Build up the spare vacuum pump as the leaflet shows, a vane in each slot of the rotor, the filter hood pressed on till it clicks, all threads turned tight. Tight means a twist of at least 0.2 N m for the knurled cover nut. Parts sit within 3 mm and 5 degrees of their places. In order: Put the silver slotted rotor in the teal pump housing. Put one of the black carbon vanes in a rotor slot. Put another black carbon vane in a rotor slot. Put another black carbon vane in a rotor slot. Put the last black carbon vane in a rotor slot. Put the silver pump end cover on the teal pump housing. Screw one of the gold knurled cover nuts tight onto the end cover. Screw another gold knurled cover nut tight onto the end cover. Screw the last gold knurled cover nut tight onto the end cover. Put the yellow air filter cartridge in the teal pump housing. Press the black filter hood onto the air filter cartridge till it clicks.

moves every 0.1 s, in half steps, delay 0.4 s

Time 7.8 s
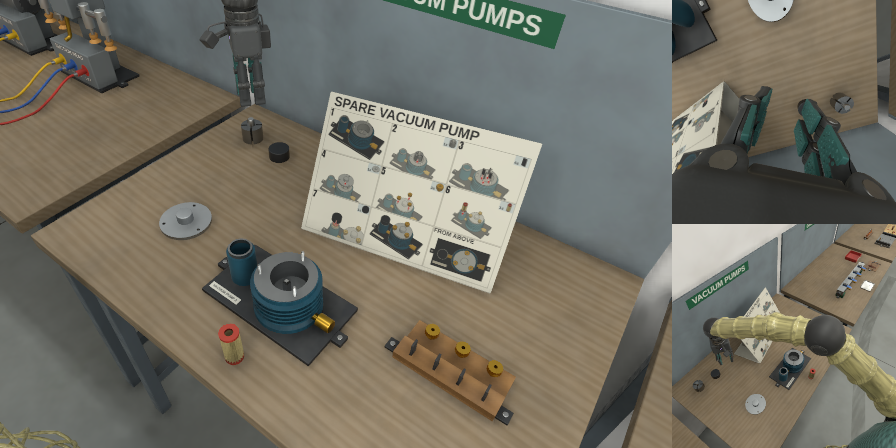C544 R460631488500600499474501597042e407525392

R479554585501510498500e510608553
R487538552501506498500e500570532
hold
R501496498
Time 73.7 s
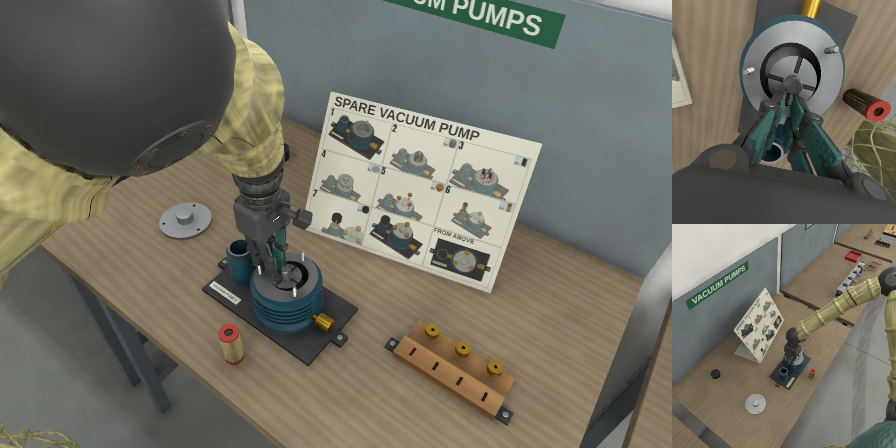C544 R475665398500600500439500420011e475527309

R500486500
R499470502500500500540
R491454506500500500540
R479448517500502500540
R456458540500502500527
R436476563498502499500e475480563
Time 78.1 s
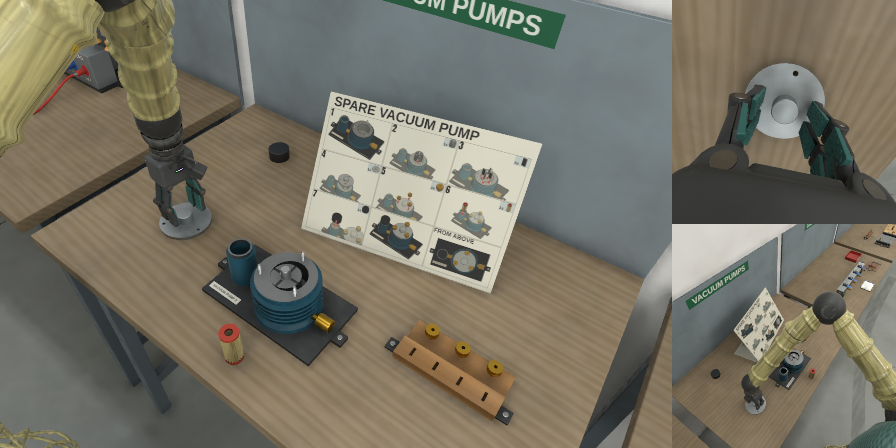C544 R422683451500600500432500426056e445533378

R498500499500500500460
R500500500500500500460
R500500500500500500460
R500502500500500500490
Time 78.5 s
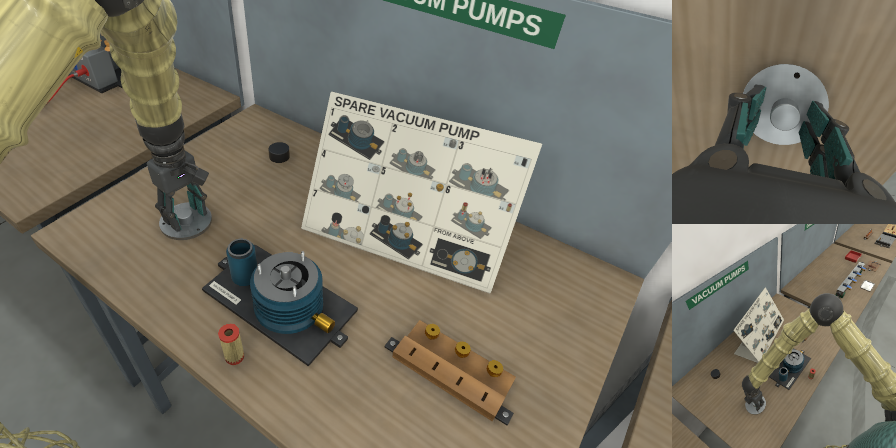C544 R422685451500600500432500426056e445535379

R499500502500500500490
R499500502500500500490
hold
hold
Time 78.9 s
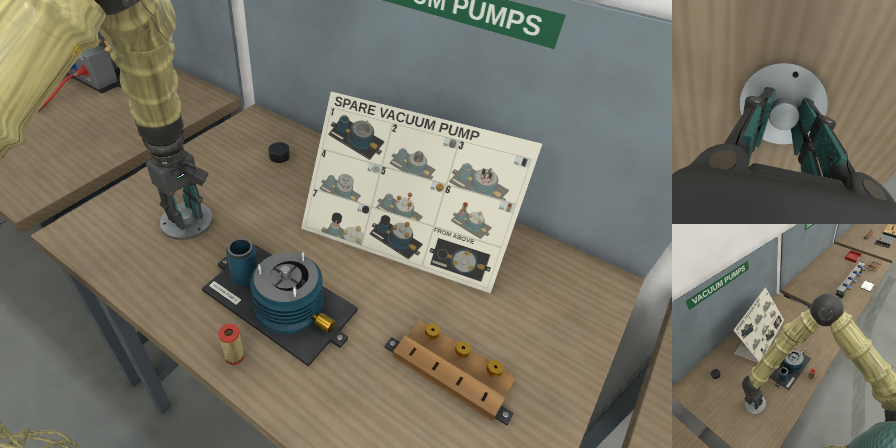C544 R422685451500600500432500427033e444535379

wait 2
R500482500
R501462498500502500500
R508432491500508500500e507462457
R518410481500512500500e514450437
R536404469500514500500e518446420
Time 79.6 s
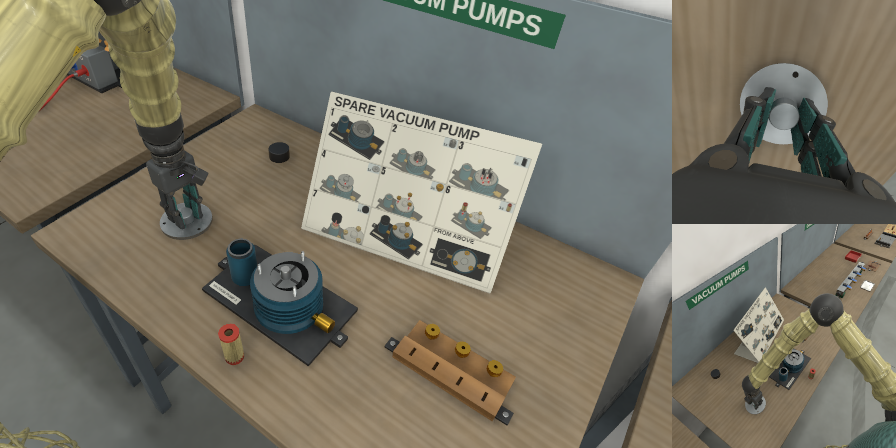C544 R422685451500600500432500427033e444535379

R552414455500516500500e522450414
R564428444500516500500e528458408
R573440438498516499500e530466409
R576454433498516499500
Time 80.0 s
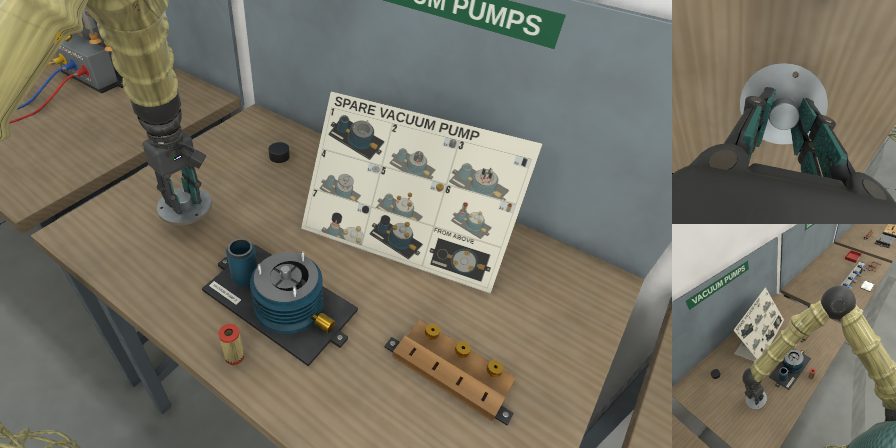C544 R424672449500600500428500430033e446527370

R580462431500516500500
R582470428500516500500
R582476428498516499500
R582482428498514499500e529498418
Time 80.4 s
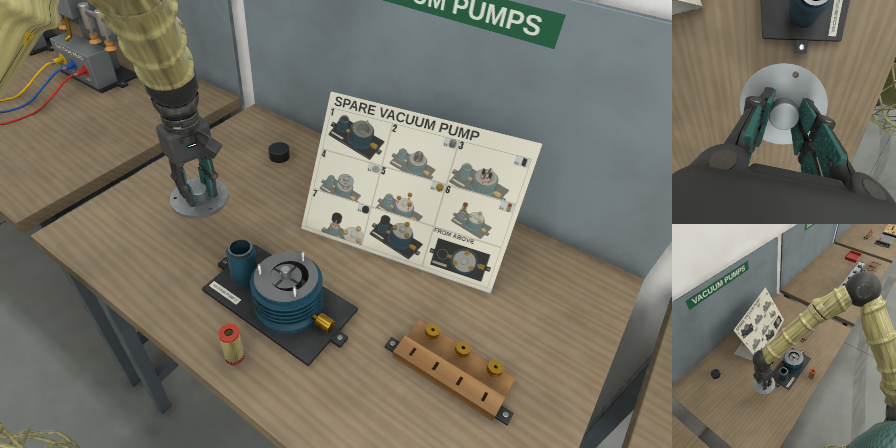C544 R439655436500600500420500440033e451517351

R582488428498514499500e532502418
R584496426498516499500
R582502428498516499500
R569512440500512500500
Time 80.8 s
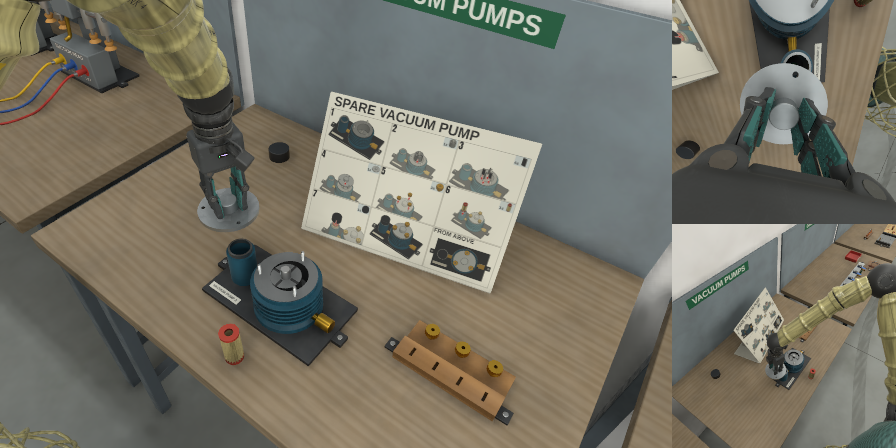C544 R457650420500600501413500450033e457513332

R552520455500508500500
R531520472e513512485
R514516490e508510498
R504510498e504506505
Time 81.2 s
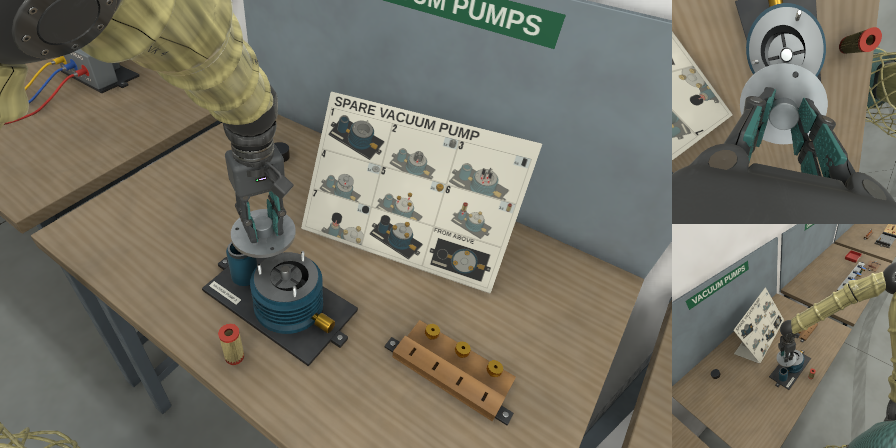C544 R474650404500600500408500460033e464514315

R500504500e502502504
R498500499e501500503
Re499500502
hold
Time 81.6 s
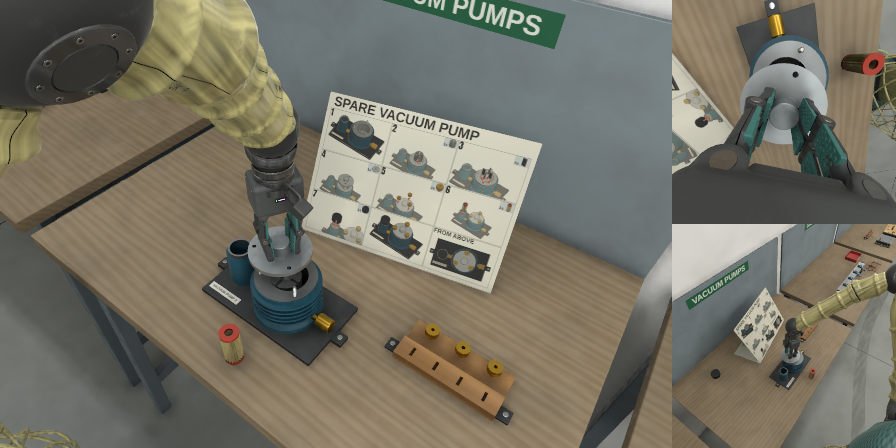C544 R481654399500600500407500462033e467517310

hold
hold
hold
hold
R499498497
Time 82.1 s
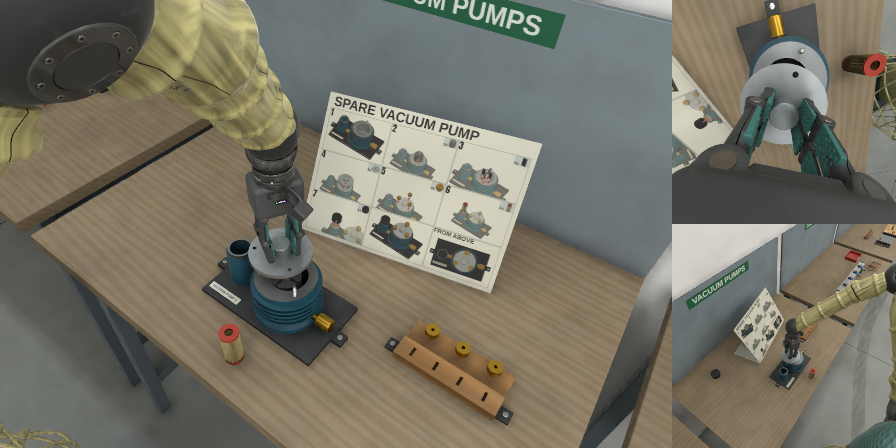C544 R481655399500600500407500462033e467517310

R502498494
R501498491
R501498491
R503498492
R503498492
R502498489
R502498489
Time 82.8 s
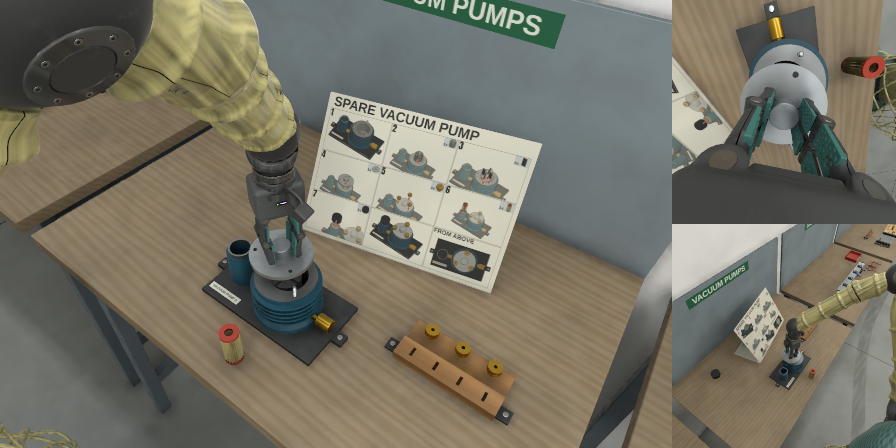C544 R481655398500600500407500462033e467517309

R501498491
R501498491
R502498489
R502498489
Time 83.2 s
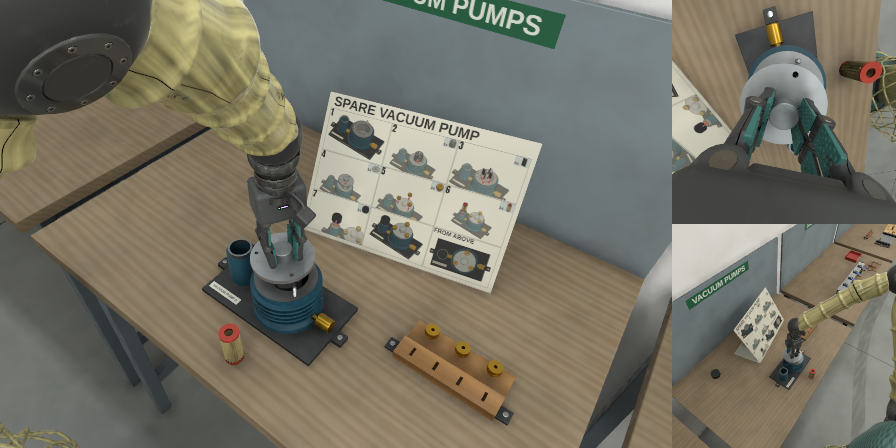C544 R482655396500600500407500462033e467517307

R502502494
R501506498
R500508500
R497508501e505506503
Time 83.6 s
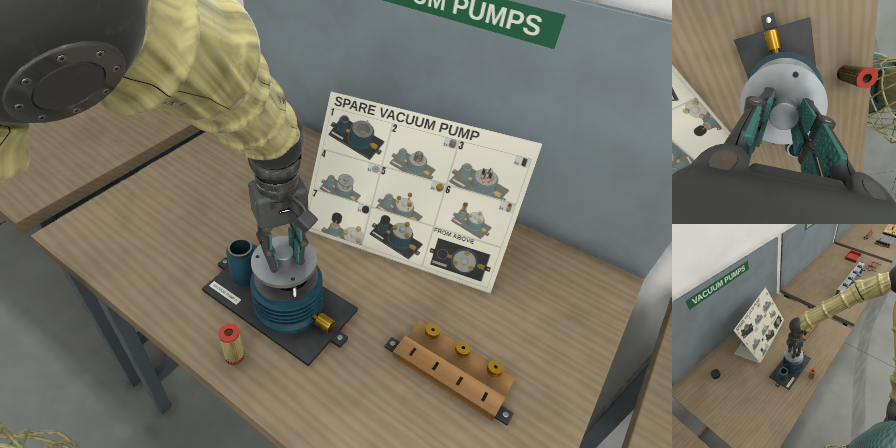C544 R482655394500600500407500462033e467517305

R497506501e505506503
R500506500e504504505
R500508500e503504507
R497508501e503504507
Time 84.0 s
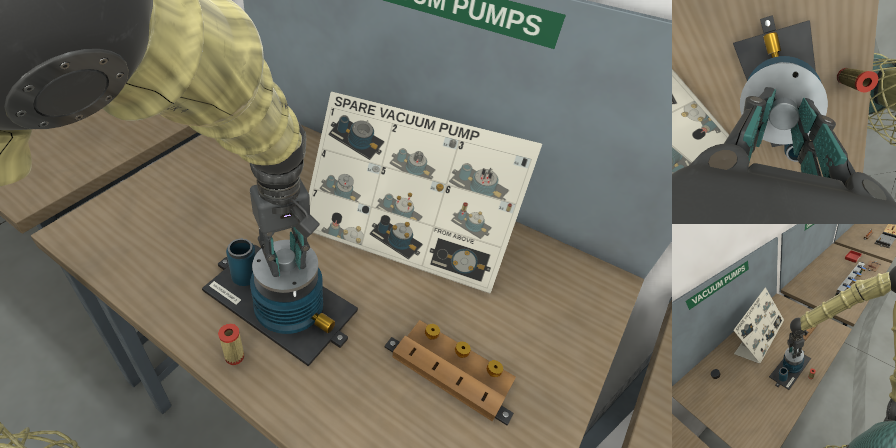C544 R483657393500600500407500462033e468518306

R497508501e501504506
R500508500e503504507
R500508500e503504507
R500508500e503504507
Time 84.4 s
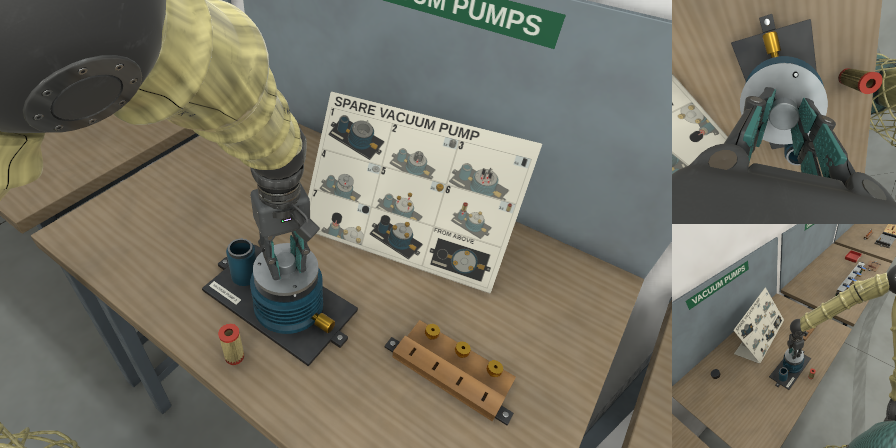C544 R483658393500600500407500462033e469519307

R497508501e501504506
R497508501e501504506
Re502504504
R500498500
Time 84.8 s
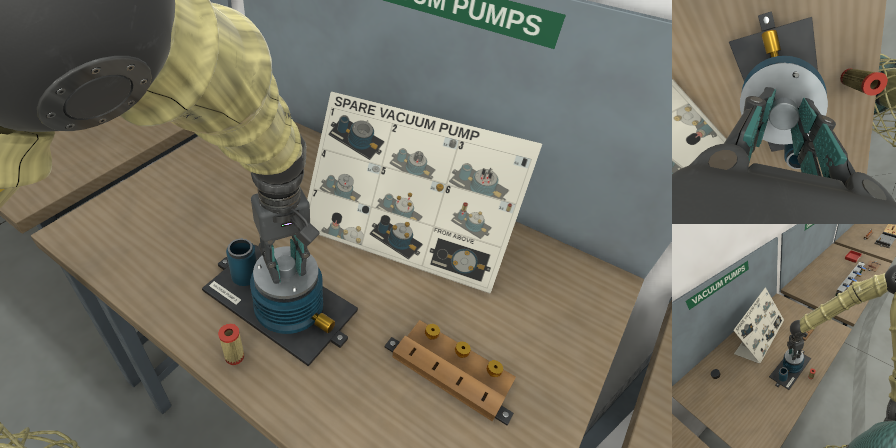C544 R483661393500600500407500462033e470519308

hold
hold
hold
hold
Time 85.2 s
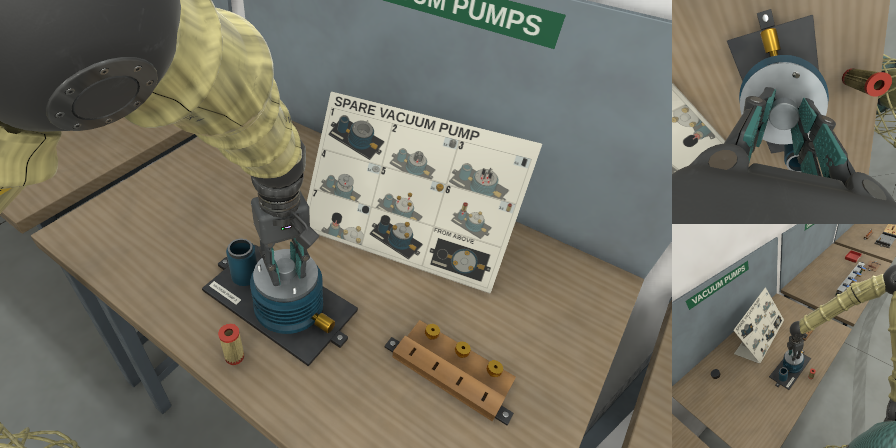C544 R483663393500600500407500462033e470520309

hold
R497498501500500500513
hold
R500500500
R500500500
hold
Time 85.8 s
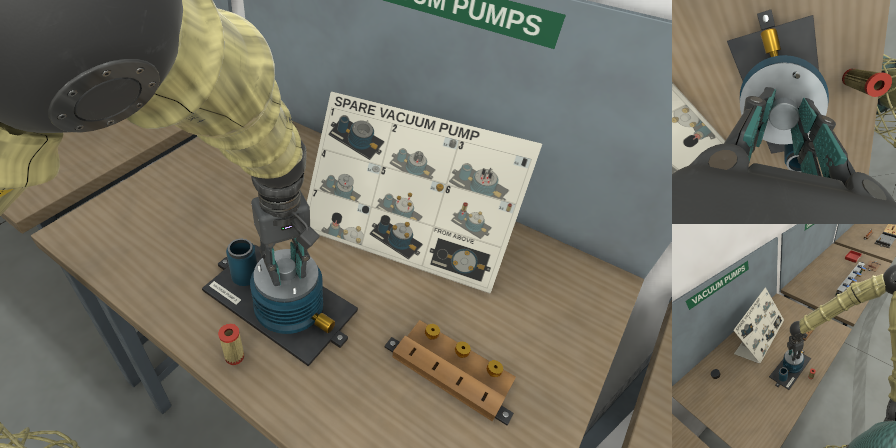C544 R483663393500600500407500462033e470520309

hold
hold
hold
hold
hold
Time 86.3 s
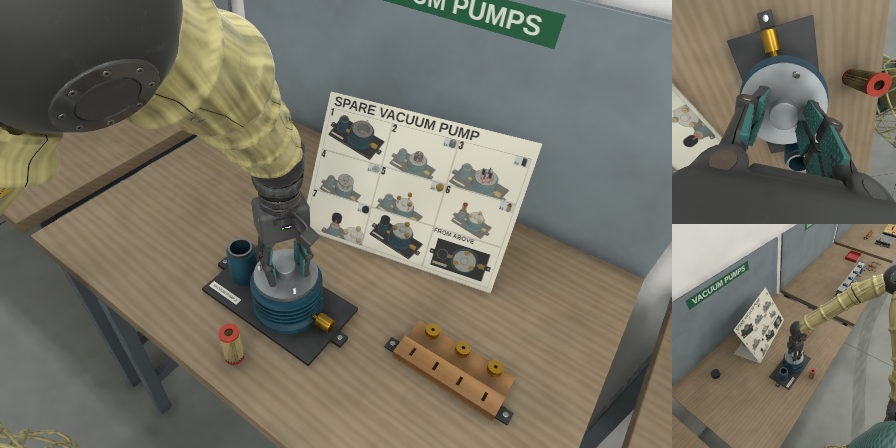C544 R483663393500600500407500462046e470520309

R497482501
R501466498498498499494
R518454495500492500500
R541452489500488500500
R573468482500484500500
R596488476500480500500e535540449
R606504475500478500500e541552453
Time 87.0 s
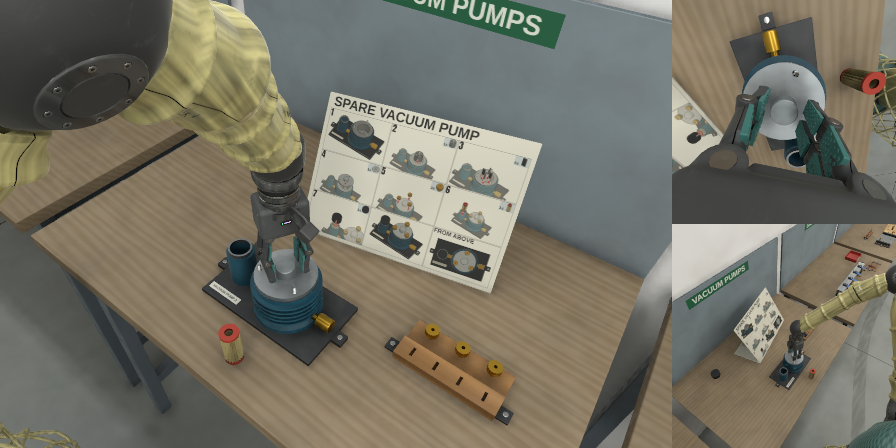C544 R483660393500600500407500462046e469518307

R607512473500476500500e541552465
R604516474500476500500e537552474
R603520476498478499500e535552480
R601528476499478497500e536556486
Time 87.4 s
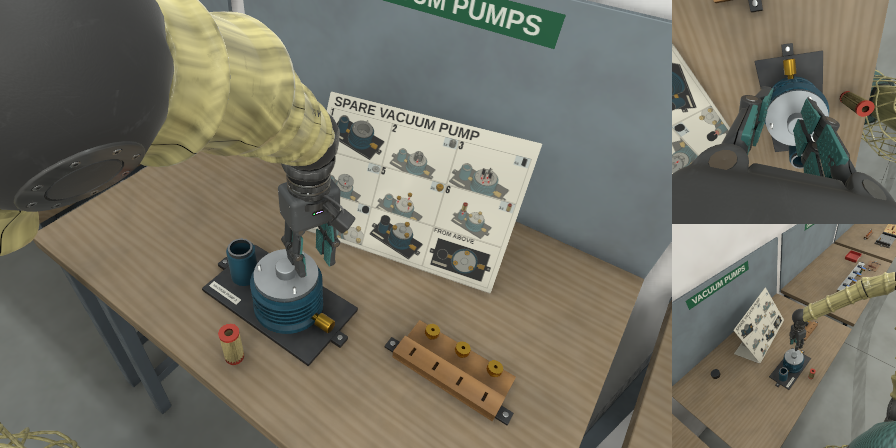C544 R497652389500600500413500451040e473523296

R599536478501478498500
R595548477501478498500
R587556479501478498500
R568564485499480497500
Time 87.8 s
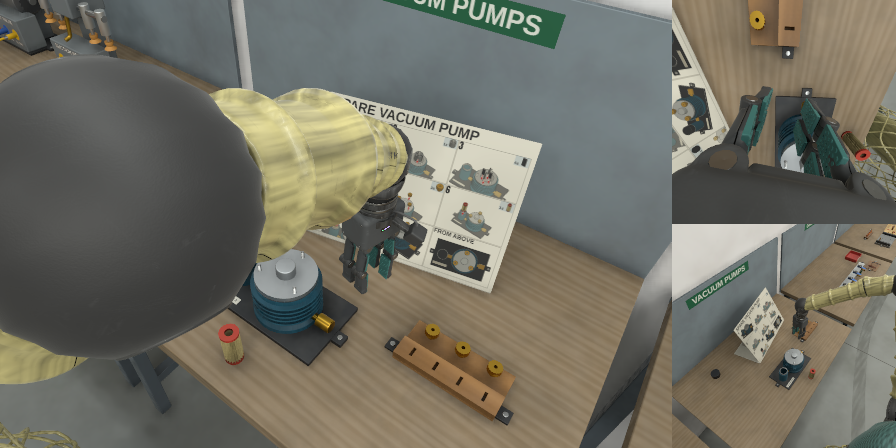C544 R518655384499600500421499438040e482535289

R547568491499484497500
R524554497e518538510
R507534500501498498500e511524505
R497516501
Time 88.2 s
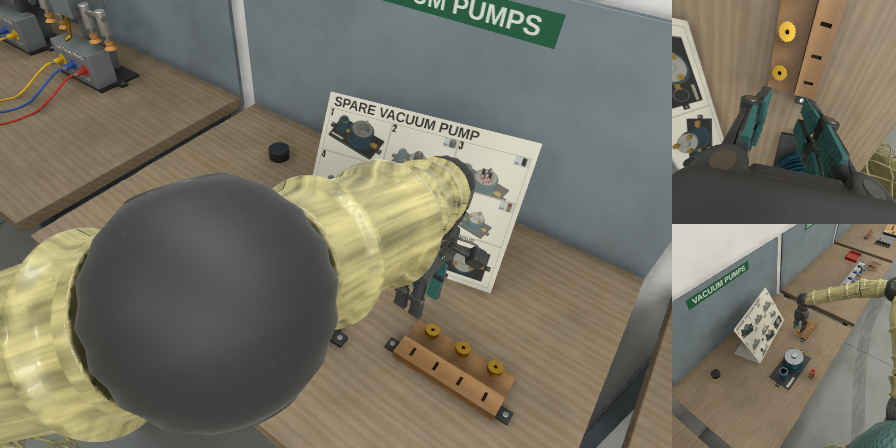C544 R542665378499600500434500425040e489548288

hold
hold
hold
hold
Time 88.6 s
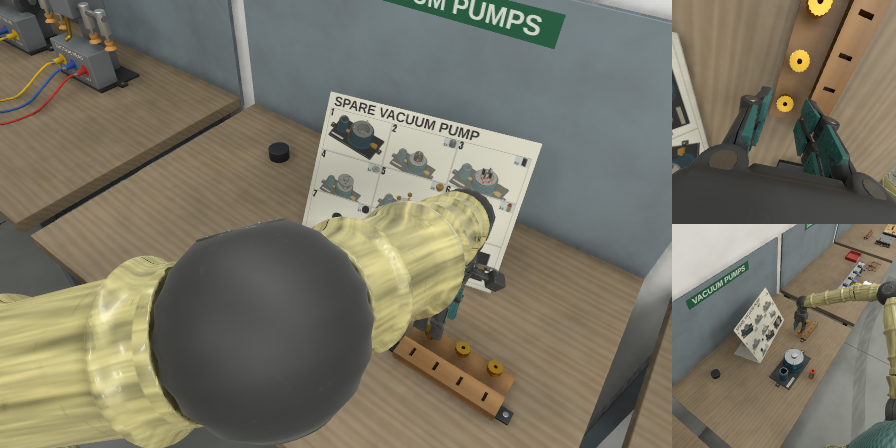C544 R549677376500600500440500420040e493556291

hold
hold
R501510498
R502522497
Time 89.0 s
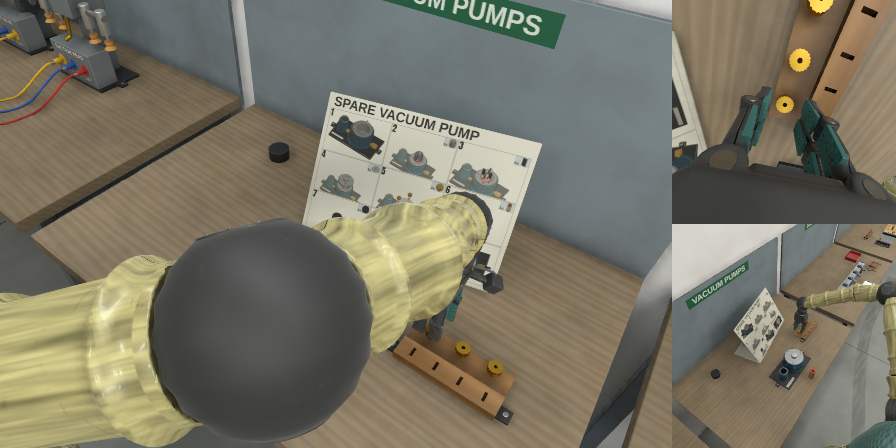C544 R548678376500600500440500420040e493556291

R501526498
R500522500
hold
R497502501
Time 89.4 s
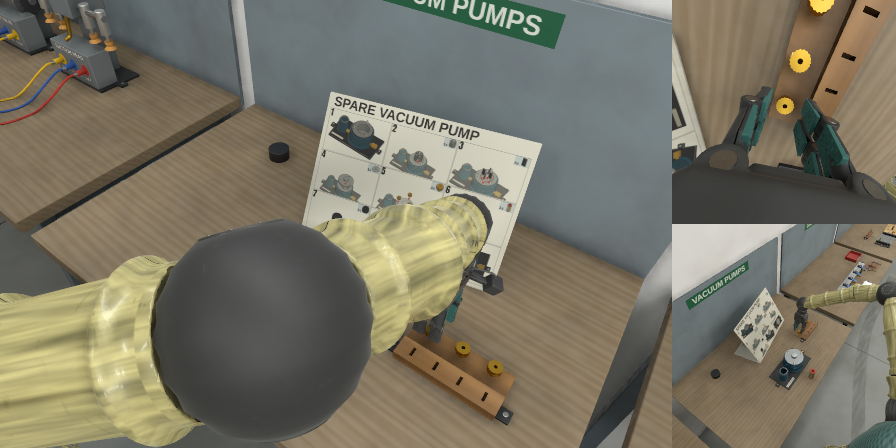C544 R549680376500600500440500420040e493556291

R497498501500500500460
hold
hold
hold
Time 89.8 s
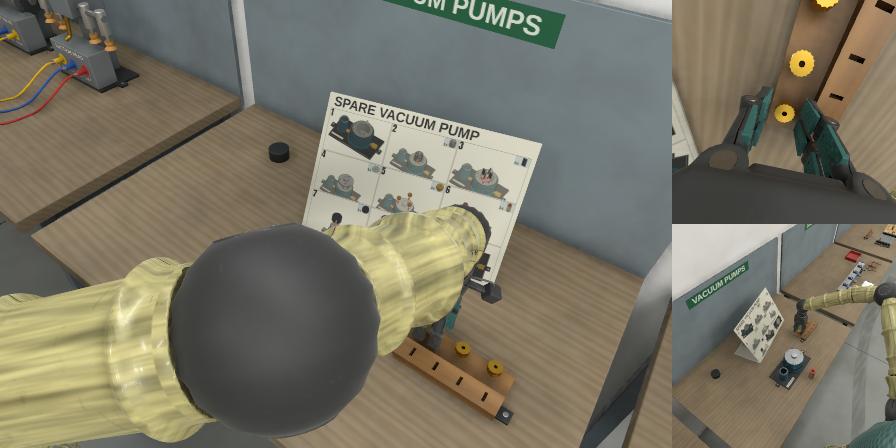C544 R549683376500600500440500420040e494558292

hold
hold
R500484500
R499466502
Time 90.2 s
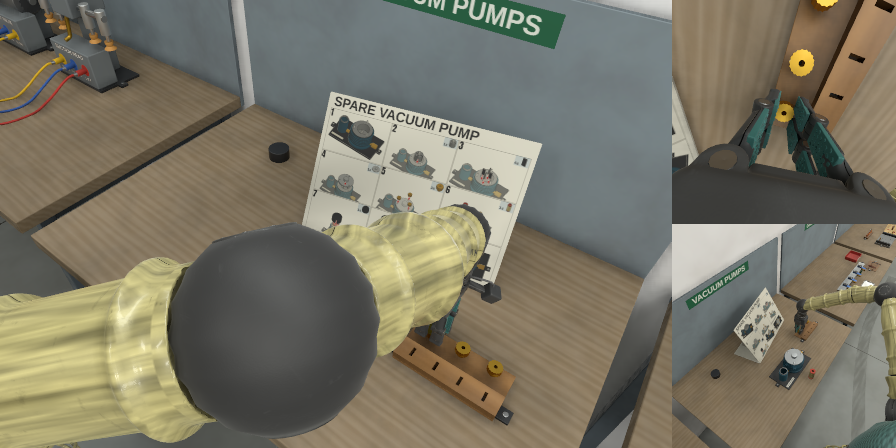C544 R549683375500600500440500420020e494558292

R493442503
R488424504e485468480
R471414511e480460479
R453414519e476454486
R437424530e473450497
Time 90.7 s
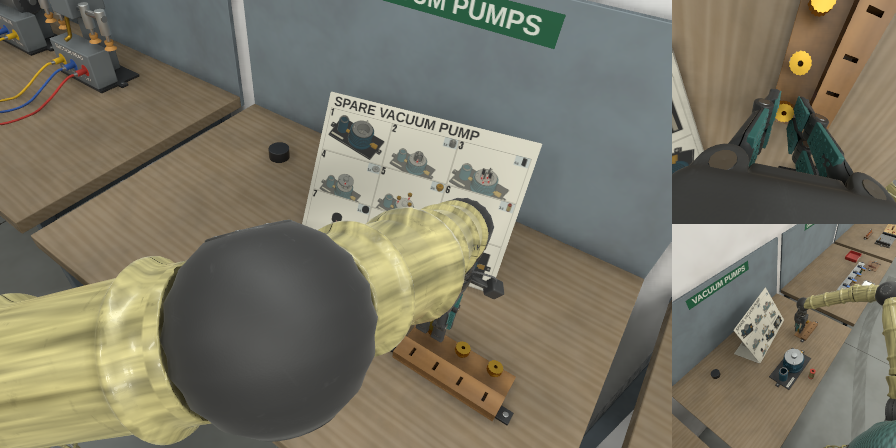C544 R549679376500600500440500420020e494557292

R423436535e473452504
R415448539e476454510
R413460540e477458516
R409470542e478462522
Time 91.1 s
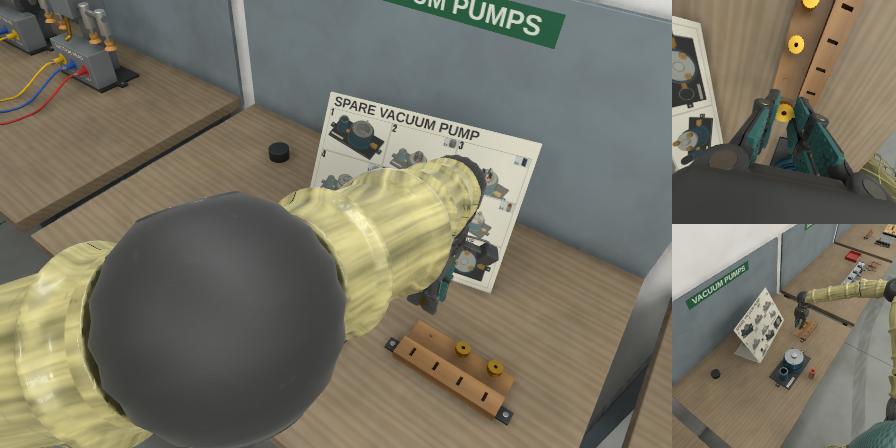C544 R542661379500600501440501420020e489548287

R406476543e478466526
R405482544e477466530
R403488543e478468536
R406496543e480472540
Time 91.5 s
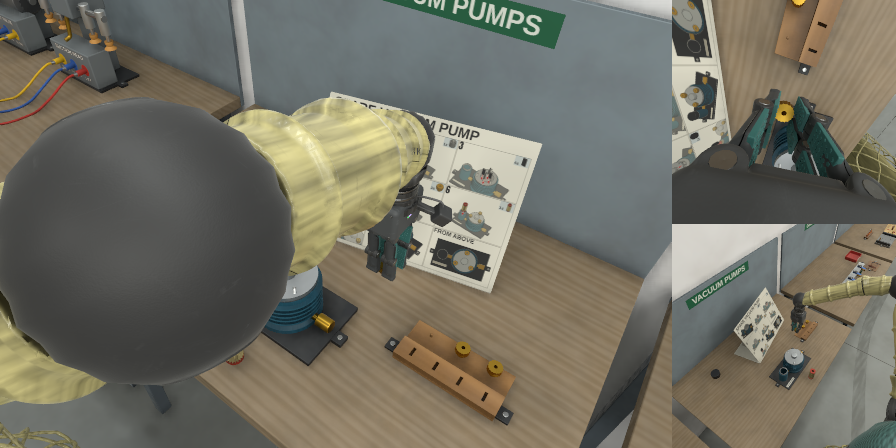C544 R524651387500600500440500420020e483537289

R412504542500500500500e483476544
R426514535e486486542
R444520525
R467520514
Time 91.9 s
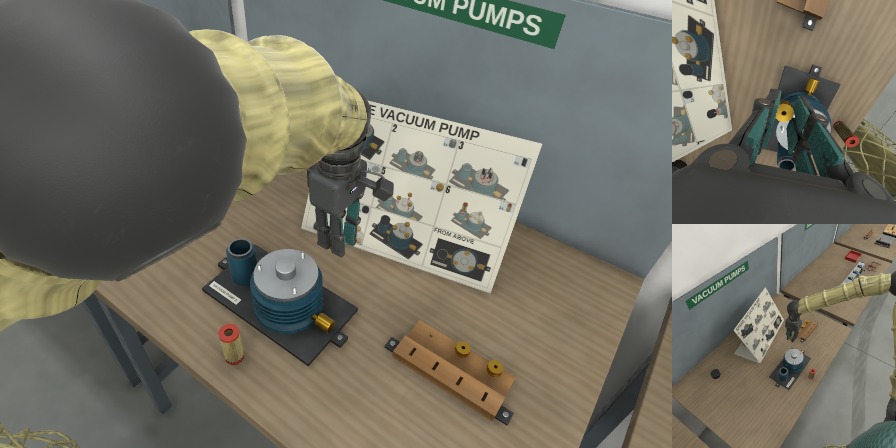C544 R503647397500600500440500420020e478529296

R487516505
R496510502
hold
hold
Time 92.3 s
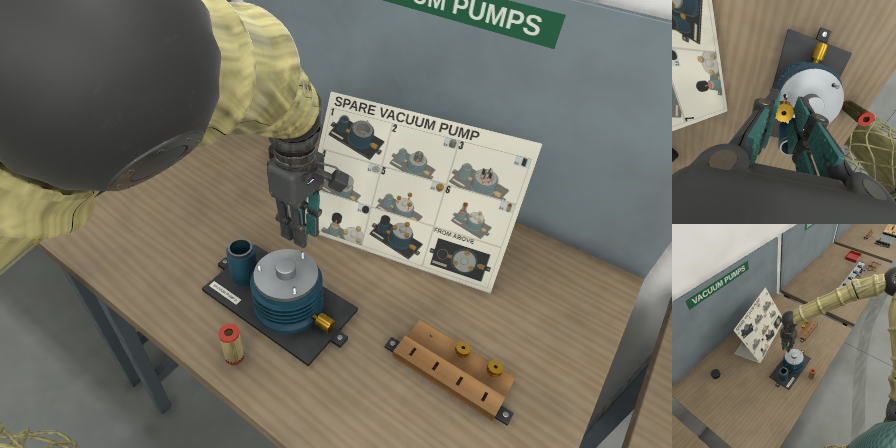C544 R488651404501600500440500420020e475525305

R498500499
hold
R500500500
hold
hold
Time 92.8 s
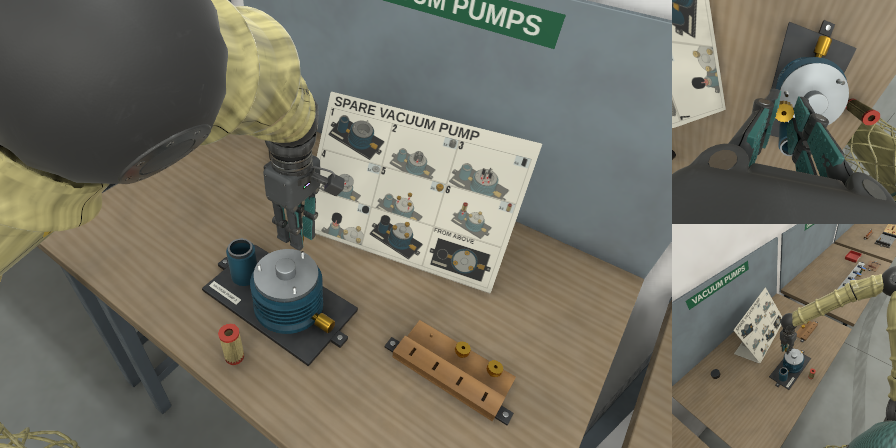C544 R487653404500600500440500420020e475526307

hold
R500500500
R504500498
R508500496
R509502494
R507502493
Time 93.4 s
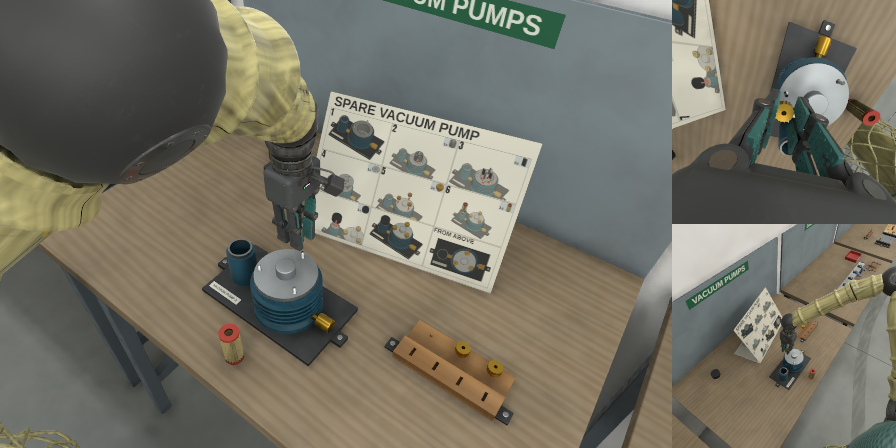C544 R487653404500600500440500420020e475526307

R507502493
R505502496
R503504499
R500506500
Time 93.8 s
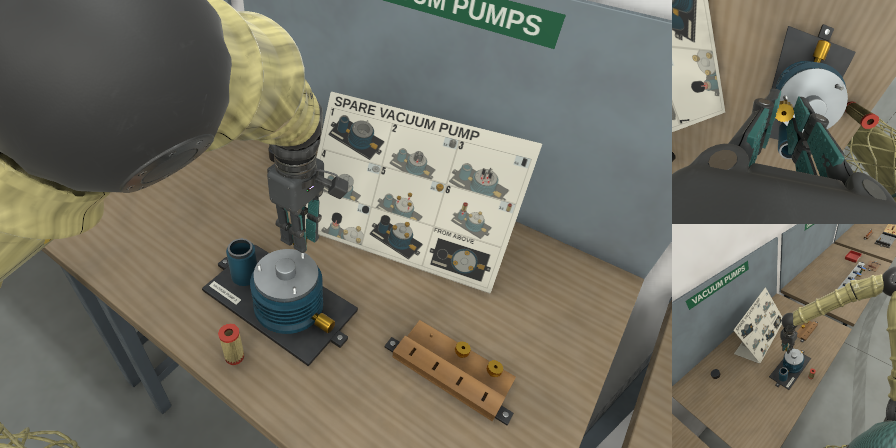C544 R489653403500600500440500420020e475526306

R499508502
R499508502
R499508502
R500512500
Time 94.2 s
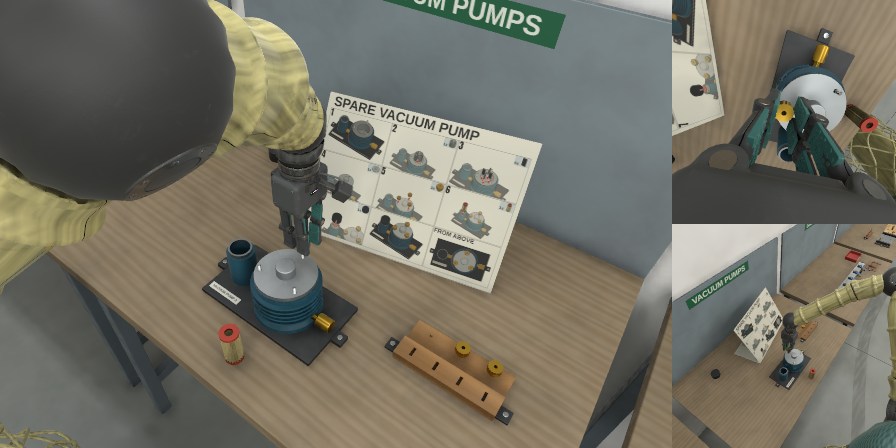C544 R490654402500600500440500420020e476527305

R500514500
R500510500
hold
hold
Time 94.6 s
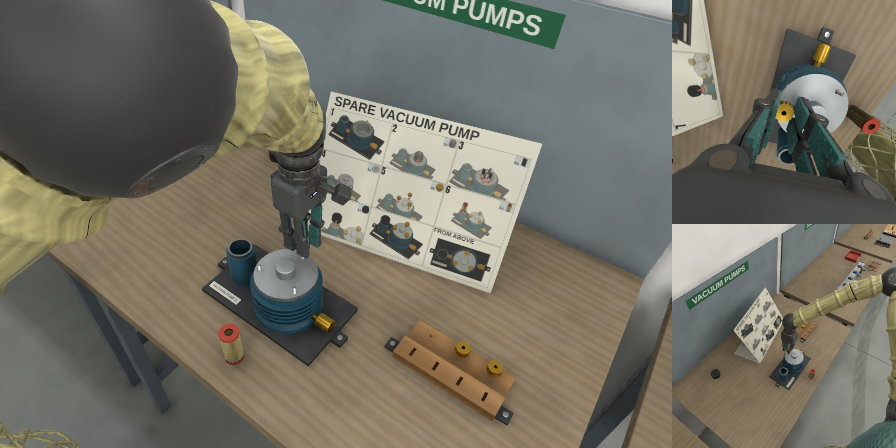C544 R490656402500600500440500420020e476527306

hold
R502498501500500500510
R502498501500500500508
hold
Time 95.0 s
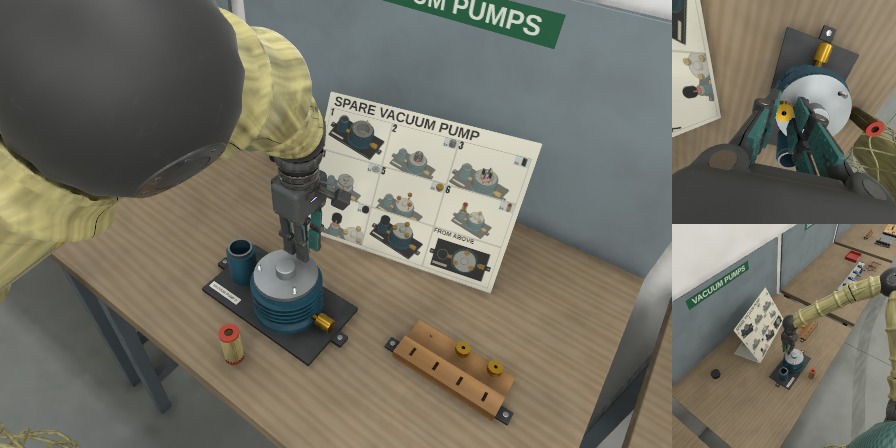C544 R490658402500600500440500420020e477528307

hold
hold
hold
R501500506
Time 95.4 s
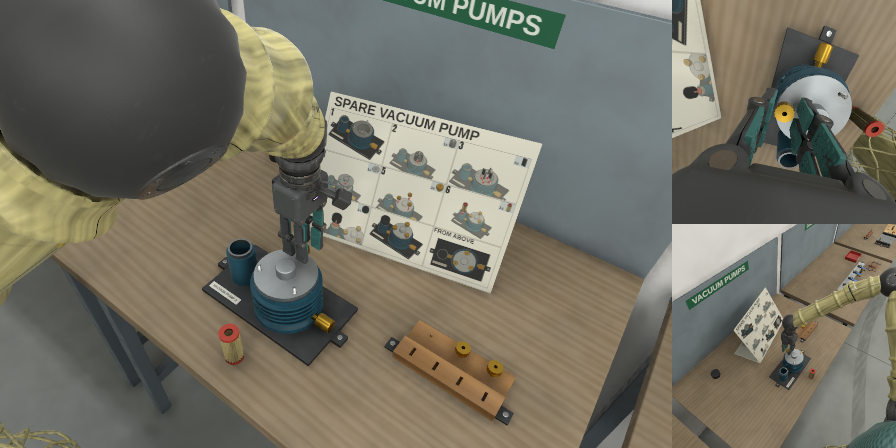C544 R490658402500600500440500420029e477528307

R502502511
R487502520
R470502526e495496525
R468502515e495494511
R480500494e497494491
R504500476e503500473
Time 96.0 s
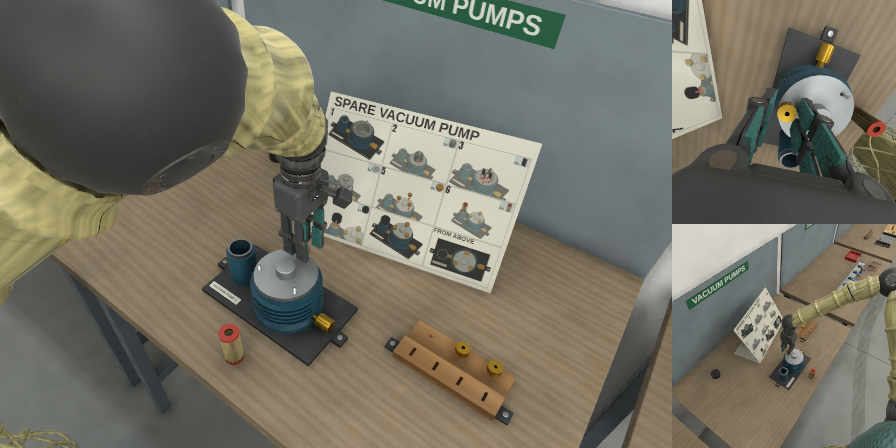C544 R490658403500600500440499420030e477529308

R527498467e509506465
R536500464500500500500e511510462
R537500467
R529498489
